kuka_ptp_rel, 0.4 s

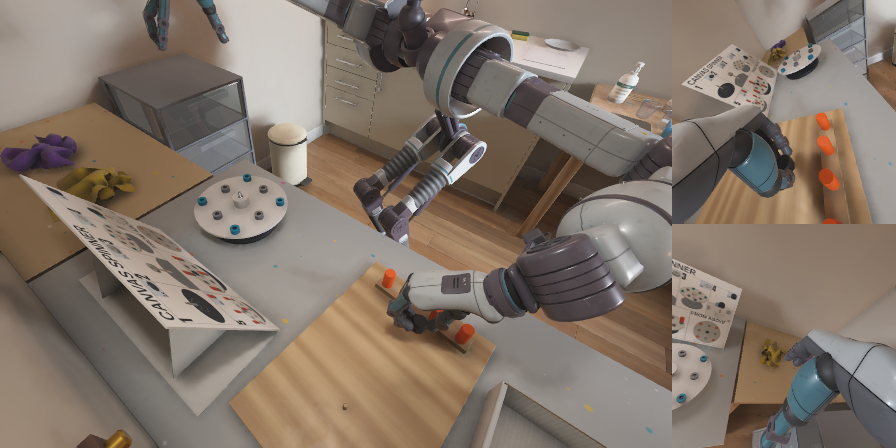R joints 147 42 -81 106 78 -91 63, 747 -105 1160, 0 0 -100, 100 0 0, 119, tips 21 -14 152, 30 130 154, 6 130 155. L joints -39 82 78 96 116 -69 -51, 576 644 893, 0 0 -100, -71 70 0, 22, tips 21 -36 153, 33 -78 155, 8 -79 154. Torso joints 293. Camera 861 782 1405, -37 -58 -72, -87 48 6

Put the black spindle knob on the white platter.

R: PTP_REL {A1 -0.05, A2 -0.02, A3 -0.04, A4 0.04, A5 -0.04, A6 0.02, A7 0.05}
L: PTP_REL {A1 2.19, A2 1.39, A3 1.20, A4 10.16, A5 -11.36, A6 5.38, A7 26.13}
L: GRIP(7.4)
